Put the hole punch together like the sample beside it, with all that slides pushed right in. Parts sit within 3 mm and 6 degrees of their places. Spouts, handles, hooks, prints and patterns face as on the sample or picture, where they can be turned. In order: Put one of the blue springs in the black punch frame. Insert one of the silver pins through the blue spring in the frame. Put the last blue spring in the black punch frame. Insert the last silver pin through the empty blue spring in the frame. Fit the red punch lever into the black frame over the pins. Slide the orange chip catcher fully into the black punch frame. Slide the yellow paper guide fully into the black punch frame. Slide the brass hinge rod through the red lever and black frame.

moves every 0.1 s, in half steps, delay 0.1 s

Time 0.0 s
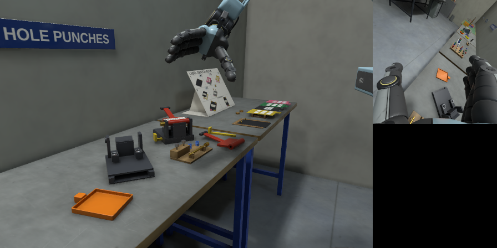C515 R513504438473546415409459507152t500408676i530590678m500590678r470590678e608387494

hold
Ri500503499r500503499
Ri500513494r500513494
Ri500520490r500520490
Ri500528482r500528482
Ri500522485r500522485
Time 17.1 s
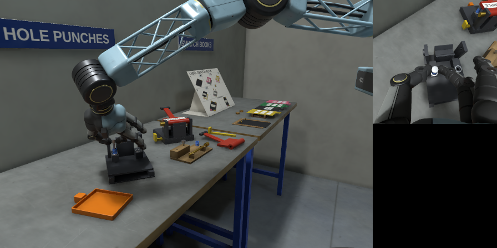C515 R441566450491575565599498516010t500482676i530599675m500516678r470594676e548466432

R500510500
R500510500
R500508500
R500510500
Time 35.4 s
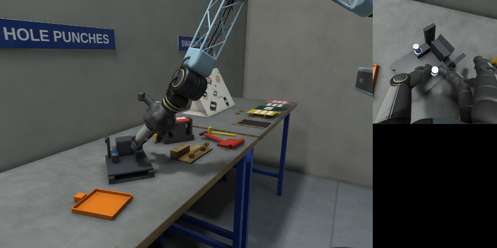C515 R462571457439576524536499593010t500482675i530599675m500516678r470605672e563422458

R502500502500496500500t500506498m500491497r500502499
R502500502500494500500t500501500m500498500r500501500
Rt500499500m500501500
hold
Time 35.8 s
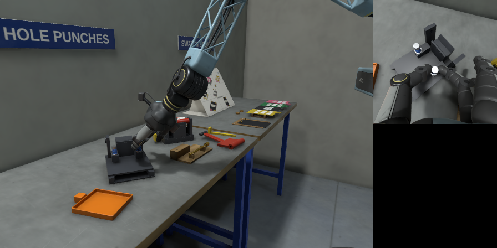C515 R462571457439576523534499594012t500481676i530599675m500517678r470606672e564422459

Rt500499499m500501499
R500498500t500499500
R504484498t500496500i500502499m500504500r500502499
R512468495500504502500t500497500i500507496m500502500r500506496
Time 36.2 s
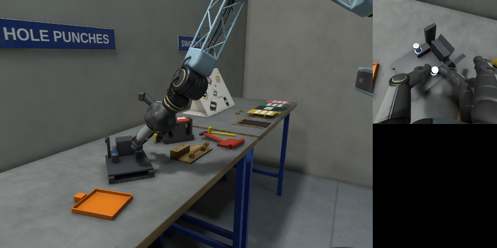C515 R463569457439576523534499594017t500479676i530600675m500519678r470606672e564421459

R522458498492516503500t500495500i500511493m500505500r500509494
R528460505482530504500t500493500i500513491m500507500r500513491
R531474515473544506500t500490500i500514490m500510500r500511491
R532488521465554509500t500488500i500514490m500511500r500510492
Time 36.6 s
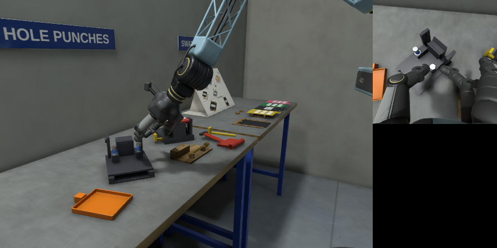C515 R469562458442577527557514581033t500471676i530615665m500527678r470618663e569414459

R534496523463560511500t500488500i500511492m500512500r500507494
R534494525463560511500t500487500i500507494m500512500r500505496e513490537
R534494523465560511500t500487500m500512500e512490539
R532494523465560511500t500487500i500502498m500512500r500503497
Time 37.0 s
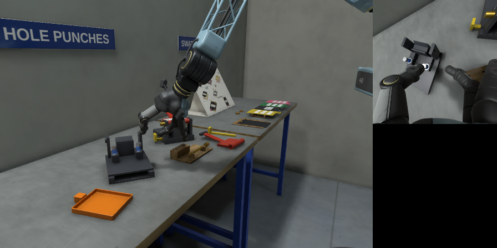C515 R476561463449580530583538541061t500457676i530622660m500541678r470623658e572411467

R532496523465560513500t500487500i500504496m500512500r500502498
R534496523467560513500t500488500m500512500
R534496523469562513500t500488500m500512500r500503497
R532494523469562513500t500488500m500512500r500503497
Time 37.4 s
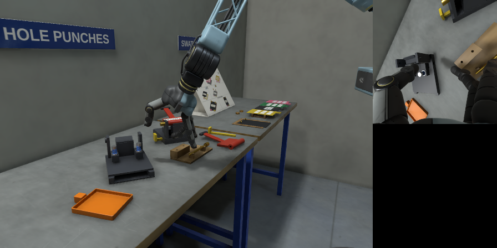C515 R483560467454583532587549496086t500445676i530622659m500554678r470623659e575409473

R532494523469562511500t500487500m500512500e517492530
R534496523471562511500t500488500m500510500e517492530
R534498523471564513500e514492523
R532496521473564514500e514490519
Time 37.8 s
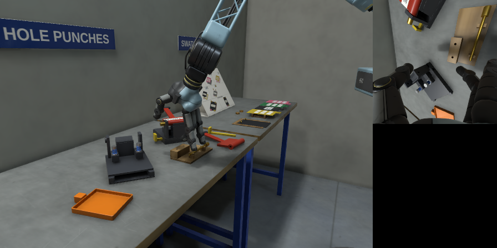C515 R490559472461586532568550446111t500432676i530622659m500566678r470622659e578407478

R532496523475564514500
R532498523475564514500m500501500
R532498523475564514500
R532498523477564514500
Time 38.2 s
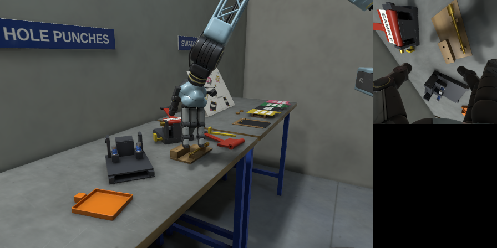C515 R498558478469589532521539411114t500430676i530622659m500567678r470622659e582404482

R532498523477566512500e514492517
R532498523477566512500e514492519
R532498525479566512500e515490515
R532500523481566512500e515490511
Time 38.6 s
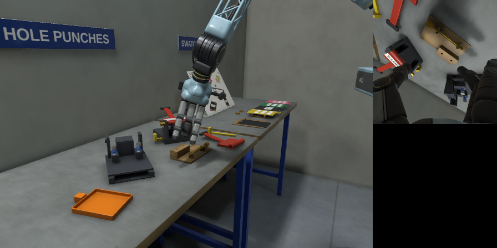C515 R505558483476592531471523407114t500430676i530622659m500568678r470622659e585402485

R532500521481566512500e513492511
R532500523481566512500e513490509
R532500523483566512500e513490509
R532502523483568512500
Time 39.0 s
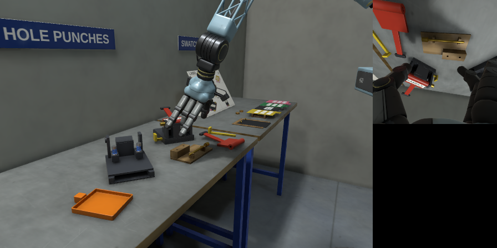C515 R512558487482594528428507431114t500430676i530622659m500568678r470622659e588400486

R532502523485568511500
R532504523485568511500
R530504521485568511500
R532504523485568511500
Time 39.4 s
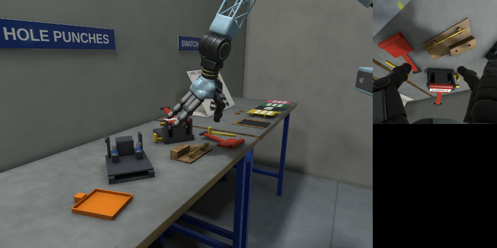C515 R518559492488596525405495471114t500430676i530622659m500568678r470622659e590398487

R532504523487568509500e511496511
R530506523487568509500e509498511
R530508521489568509500e507496507
R530508521489568509500
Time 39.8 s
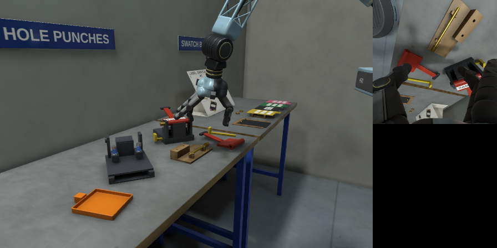C515 R525561497493598520405487529114t500430676i530622659m500568678r470622659e592397488

R530508521489568509500
R530510523489568507500
R530510521489570507500
R528512519491570507500
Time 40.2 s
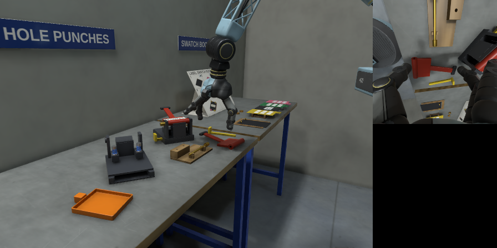C515 R531563501496599515429487569114t500430676i530622659m500568678r470622659e593396489

R530514521491568505500
R528514521491568505500e505504516
R526516520491570505500
R528518521492570503500
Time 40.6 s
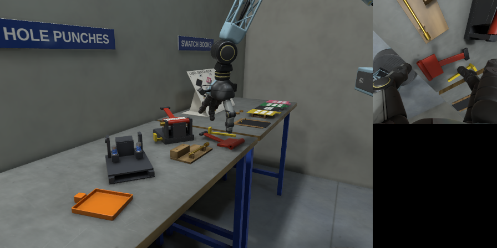C515 R537566505499600510475490596114t500430676i530622659m500568678r470622659e594397491

R527518516494570503500
R525520516494570503500
R525522516494568503500
R524524518494568501500
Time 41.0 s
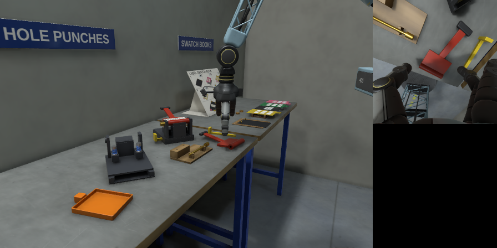C515 R543570509501600504528496596114t500430676i530622659m500568678r470622659e592399492

R521532514494564501500e492520521
R517540512494554501500
R511542509496532502500
R506536505500514500500
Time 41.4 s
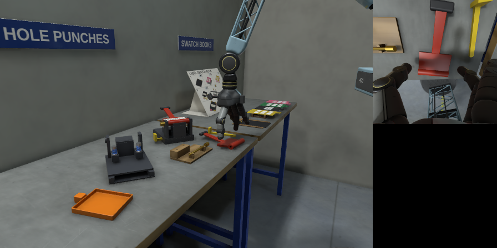C515 R547579512501600499563500577114t500430676i530622659m500568678r470622659e590404497

R502522500
hold
hold
hold
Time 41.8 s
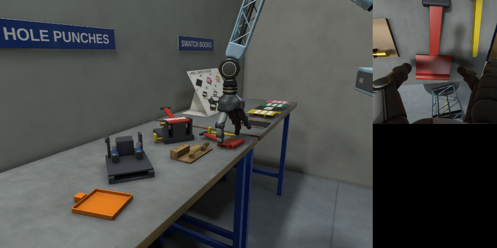C515 R547581512501600500564500577114t500430676i530622659m500568678r470622659e588406497

hold
hold
hold
R496508498500500502500
R494518497
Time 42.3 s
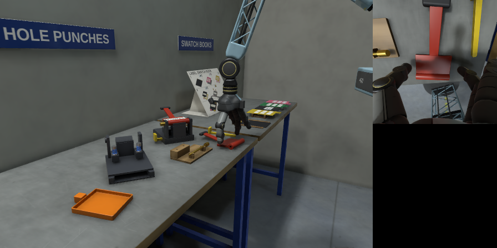C515 R546582512500600500564500577114t500430676i530622659m500568678r470622659e588406497

R494522499502500502500
R496520500t500502500i500503497m500499500r500502498
R500518498t500506500m500495500
R500516500t500509500m500492500
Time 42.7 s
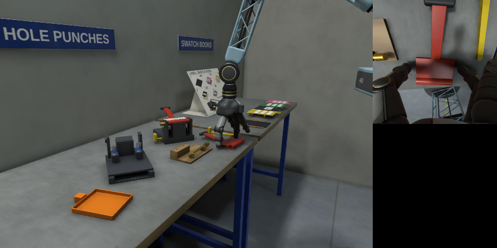C515 R545587511500600500564500577109t500433676i530621660m500565678r470622660e584410497

Rt500511500m500489500r500503497
R502504502m500490500
Rt500508500m500495500
Rt500501500m500499500
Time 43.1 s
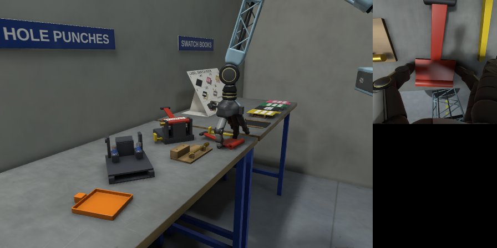C515 R545587512499600500564500577098t500439676i530621660m500560678r470621660e584410497

Rt500506501i500502499m500483500r500502498
R500502500t500517500i500498502m500465496r500498501
R500488500t500527498i500494505m500453491r500495504
R500472498500498500500i500492506m500456492r500493505
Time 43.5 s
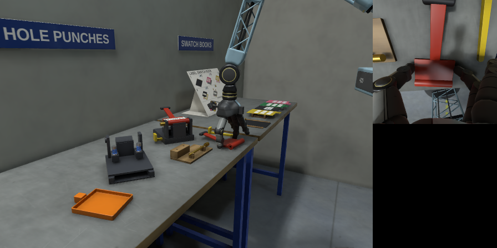C515 R545586512499600500564500577093t500439676i530620661m500555678r470616665e585410497

R499458492500494500500t500533496i500492506m500455490r500495504
R495448484500486500500t500530497i500493505m500459492r500497502
R487438465502468500500t500527498i500492505m500462493r500499500
R479434446502450502500t500525498i500492505m500464494e532454475
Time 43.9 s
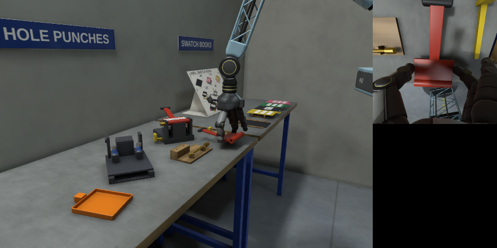C515 R544574506499600501549500587092t500439676i530608670m500554678r470606672e589402493

R464438434500442502500t500524498i500493504m500466494r500501499
R446448433500438502500t500523498i500493504m500467494
R432456436500438504500i500494503m500467495
R426462435500438504500i500495503m500468495
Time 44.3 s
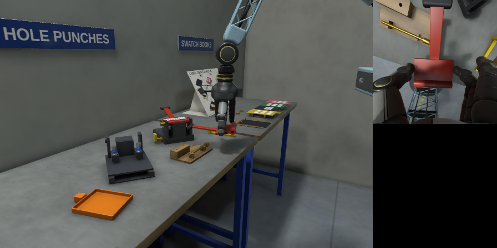C515 R533565493496600501511499599093t500439676i530601674m500555678r470603673e593396488

R425468439498438502500t500522499i500496502
R421472443498438502500i500497501e488520517
R417474446498440504500e484526523
R416476448498440504500i500498500e480532522
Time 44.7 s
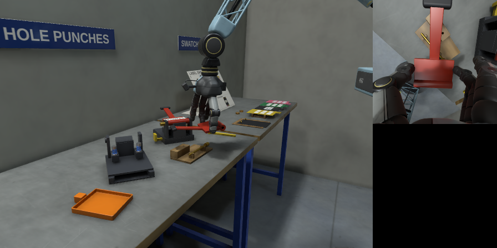C515 R514558479495600498459500591093t500439676i530597675m500555678r470603673e590400490

R414480448496438504500i500498501
R412482450496438504500
R410482452496440504500t500524498
R410484454496440504500t500530497m500459492
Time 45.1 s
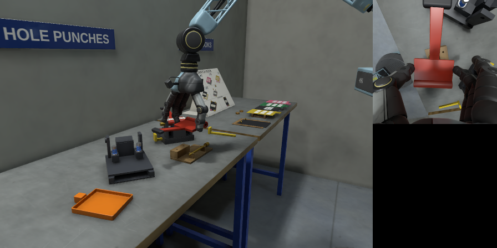C515 R495555468495600494422500563093t500439676i530595676m500555678r470603673e583410495

R408486455496440502500t500533496m500455490
R407488459496438502500m500454490e453574512
R405490459496438504500e449582507
R405492465496440504500
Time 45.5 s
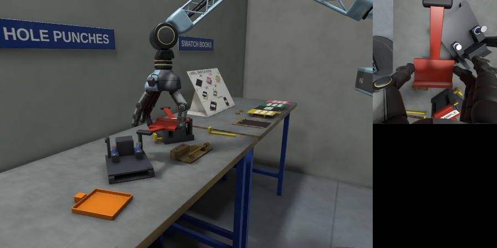C515 R474553459498599490402500520092t500439676i530595676m500554678r470603673e573426497

R406494473496442502500
R407496482496442502500
R416506492496446502500
R425514503498452502500
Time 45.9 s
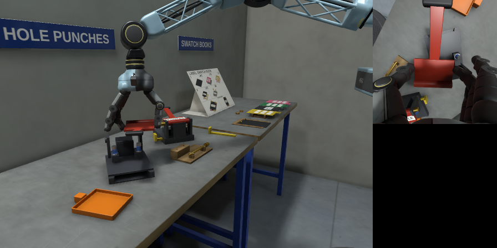C515 R455553456503599487402500478092t500439676i530595676m500554678r470603673e561446491

R445522509500464500500
R471528505500482502500
R492522501500494502500
R500506502
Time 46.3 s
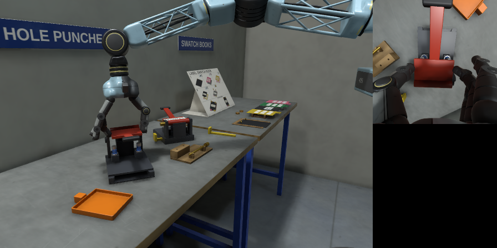C515 R449559458505599487406500466092t500439676i530595676m500554678r470603673e555459485

hold
hold
hold
hold
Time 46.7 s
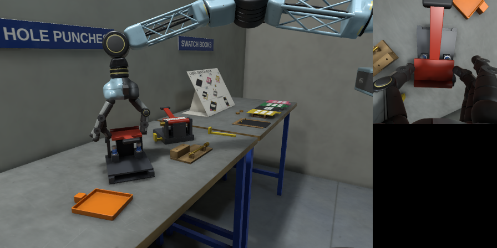C515 R449559458504599487406500466092t500439676i530595676m500554678r470603673e555459485

hold
R500496500
R500496500498502500500
R498496500496502500500
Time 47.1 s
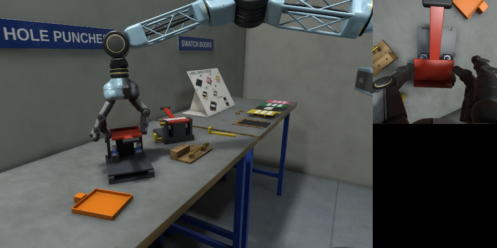C515 R449559457504599487406500466092t500439676i530595676m500554678r470603673e555459485

R498494502494500499500
hold
R500494502496500500500
R498494500496500500500
